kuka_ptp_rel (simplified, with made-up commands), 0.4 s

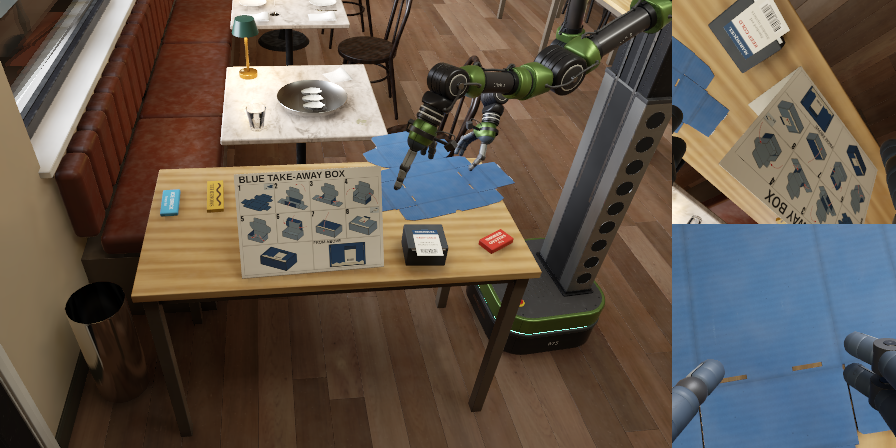R joints -23 -14 97 40 -51 81, 443 -31 84, 47 4 -88, 9 -100 0, 80, tips 0 -49 146, 12 48 147, -12 48 147. L joints 15 59 43 -11 -69 -146, 804 413 381, 3 -18 -98, 71 70 -11, 126, tips 0 75 145, 12 -74 147, -12 -74 147. Torso joints 795. Base. Camera 1227 1516 1173, -16 -75 -65, -98 18 3

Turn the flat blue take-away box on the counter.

R: GRIP(80.4)
L: PTP_REL {A1 -0.06, A2 0.13, A3 -0.21, A4 -0.04, A5 0.06, A6 0.07}
SET_base({forward 13.2, left 1.3, turn_left 2.02})
